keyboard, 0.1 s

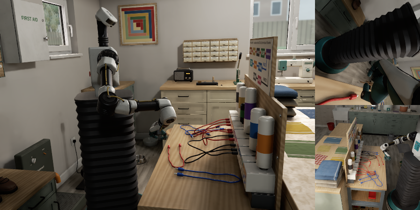R -5 529 1446, 24 86 45, -87 -1 49, 11, tips 18 28 106, 18 65 108, 6 44 75, -10 41 67, -21 39 60. Base. Camera 593, -1 22 98, 100 4 0

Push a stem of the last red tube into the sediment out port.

> d1 f1 s1 B 1 -14 2.4
